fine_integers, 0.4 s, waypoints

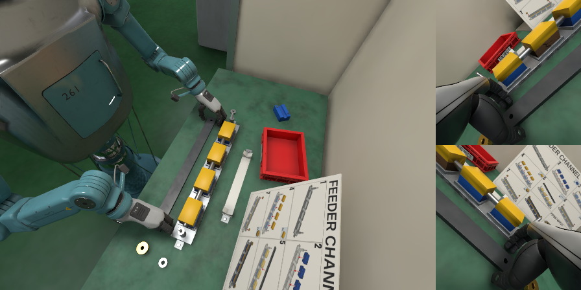R 437 -219 15, 0 0 -100, 100 1 0, 51, tips 15 14 124, 22 80 125, 4 80 125. L 437 209 16, 0 0 -100, -100 0 0, 51, tips 15 -14 124, 22 -80 125, 4 -80 125. Base. Camera 637 -288 634, -17 53 -83, 94 35 3
43678,-21885,1484,22115,22264,-27,5088,1544,1412,12422,2190,7976,12532,403,8024,12512,43668,20888,1573,22227,-22136,-10,5107,1517,-1387,12438,2185,-7967,12548,382,-8021,12520,0,0,0

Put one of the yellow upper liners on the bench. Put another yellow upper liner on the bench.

43727,-21812,3373,22114,22264,-28,5570,1542,1066,12416,2115,8249,12531,402,8283,12512,43661,20886,3214,22225,-22133,-19,5528,1511,-1068,12434,2112,-8236,12546,381,-8236,12520,-11,-8,-1
